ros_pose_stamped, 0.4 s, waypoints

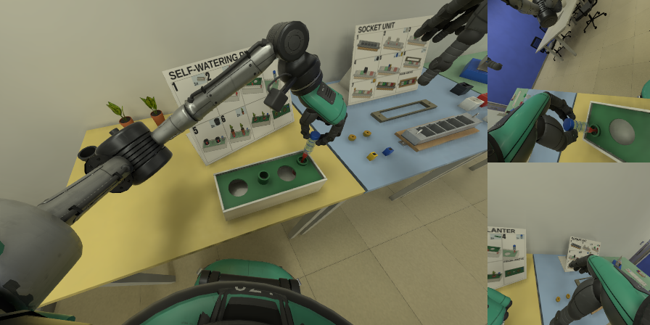R 476 -269 354, 29 17 -94, 93 -27 24, 96, tips 15 -12 123, 21 106 124, 4 106 125, -13 107 122, -28 104 102. L 444 -138 177, 18 -7 -98, 32 95 0, 16, tips 15 -30 124, 24 -61 125, 6 -61 125, -10 -43 56, -22 -42 51. Base. Head 5 46. Camera 141 7 469, 59 6 -81, 9 -100 -1
right_pose: {position: {x: 0.4758, y: -0.2692, z: 0.3536}, orientation: {x: 0.777, y: 0.605, z: 0.172, w: 0.022}}
right_gripper: {position: 0.0960}
right_thumb: {thumb_x: 0.0150, thumb_y: -0.0121, thumb_z: 0.1231}
right_index: {index_x: 0.0211, index_y: 0.1057, index_z: 0.1242}
right_middle: {middle_x: 0.0040, middle_y: 0.1063, middle_z: 0.1253}
right_ring: {ring_x: -0.0125, ring_y: 0.1067, ring_z: 0.1216}
right_little: {little_x: -0.0281, little_y: 0.1044, little_z: 0.1022}
left_pose: {position: {x: 0.4442, y: -0.1380, z: 0.1773}, orientation: {x: 0.163, y: 0.982, z: -0.018, w: 0.094}}
left_gripper: {position: 0.0157}
left_thumb: {thumb_x: 0.0150, thumb_y: -0.0305, thumb_z: 0.1244}
left_index: {index_x: 0.0242, index_y: -0.0614, index_z: 0.1252}
left_middle: {middle_x: 0.0061, middle_y: -0.0609, middle_z: 0.1254}
left_ring: {ring_x: -0.0101, ring_y: -0.0433, ring_z: 0.0556}
left_little: {little_x: -0.0218, little_y: -0.0415, little_z: 0.0509}
base: {forward: 0.0000, left: 0.0000, turn_left: 0.000}
head: {pan: 0.090, tilt: 0.798}

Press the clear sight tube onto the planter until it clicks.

right_pose: {position: {x: 0.4756, y: -0.2691, z: 0.3536}, orientation: {x: 0.777, y: 0.605, z: 0.172, w: 0.022}}
right_thumb: {thumb_x: 0.0149, thumb_y: -0.0120, thumb_z: 0.1231}
left_pose: {position: {x: 0.4458, y: -0.1374, z: 0.1677}, orientation: {x: 0.163, y: 0.980, z: -0.014, w: 0.112}}
left_gripper: {position: 0.0010}
left_thumb: {thumb_x: 0.0180, thumb_y: -0.0455, thumb_z: 0.1194}
left_index: {index_x: 0.0228, index_y: -0.0538, index_z: 0.1227}
left_middle: {middle_x: 0.0056, middle_y: -0.0537, middle_z: 0.1226}
left_ring: {ring_x: -0.0102, ring_y: -0.0435, ring_z: 0.0554}
left_little: {little_x: -0.0214, little_y: -0.0415, little_z: 0.0509}
